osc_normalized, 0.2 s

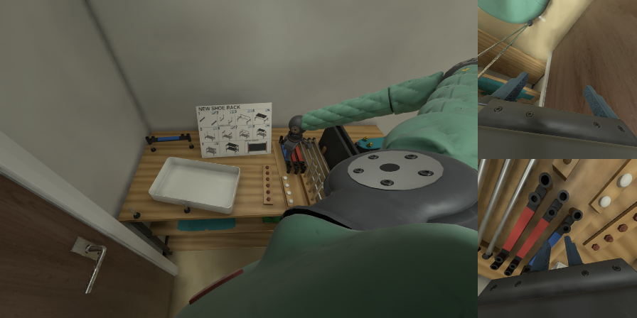R 470 -683 891, 0 0 -100, -27 96 0, 28. L 155 298 697, 49 -6 -87, 21 98 5, 110. Base. Head -38 50. Camera 112 -52 1652, 51 -40 -77, -62 -79 0

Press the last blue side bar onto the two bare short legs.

[0.046, -0.038, -0.010, 0.002, 0.002, -0.227, 0.49, 0.000, 0.000, 0.000, 0.000, 0.000, 0.000, -1.00, 0.000, 0.000, 0.000, 0.000, 0.000]
